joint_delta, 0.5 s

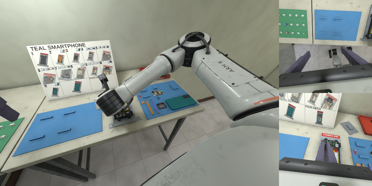R joints 102 22 -110 119 -134 89 -67, 528 -93 42, 74 -15 -66, -18 -98 3, 9. L joints -34 136 55 100 127 -92 44, 418 249 208, 0 0 -100, 0 -100 0, 128. Torso joints 292. Head -28 42. Camera 144 -40 407, 65 -35 -67, -48 -88 0

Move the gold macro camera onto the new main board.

R502525519489540466469499 L500501500499500500500500
